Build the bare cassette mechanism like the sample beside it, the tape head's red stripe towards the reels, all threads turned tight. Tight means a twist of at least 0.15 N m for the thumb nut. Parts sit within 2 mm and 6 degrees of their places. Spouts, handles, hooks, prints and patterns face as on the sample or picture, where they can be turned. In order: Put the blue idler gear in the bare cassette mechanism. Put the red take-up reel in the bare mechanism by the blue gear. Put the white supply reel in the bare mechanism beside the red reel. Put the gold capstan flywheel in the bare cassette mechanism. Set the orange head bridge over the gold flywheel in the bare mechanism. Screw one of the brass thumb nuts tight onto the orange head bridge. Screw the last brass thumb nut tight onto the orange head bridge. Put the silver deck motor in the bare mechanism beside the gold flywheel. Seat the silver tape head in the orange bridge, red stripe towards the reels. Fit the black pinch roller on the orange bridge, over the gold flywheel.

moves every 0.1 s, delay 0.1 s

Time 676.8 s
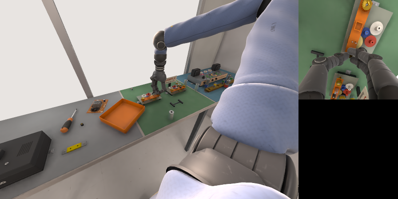C537 R518606412500600500433500574000t500491672i515508674m485518677e610483367 E460537

R502503498t500480507i500511503m500503501
Rt500493502i500501500m500501500
Rt500503499m500499500
Rt500506498i500498500m500499500
Rt500505499
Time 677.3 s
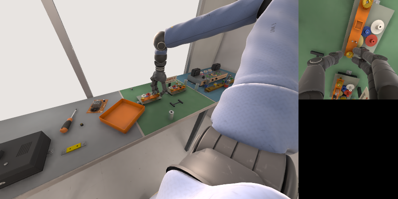C537 R518607412500600500434500575024t500474677i515522678m485521678e611484366 E460537

hold
hold
R500495499
R500491499t500496500i500504500m500504500
R499485498t500491500i500509500m500509500
R500478498
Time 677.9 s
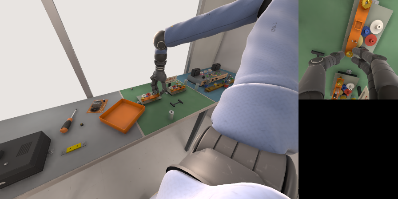C537 R518606412500600500434500575022t500477677i515521678m485521678e611483366 E460537

R501467501
R504457504e498475481
R512452512e495466474
R520451521e497471476
R529461532500499500500e500485485
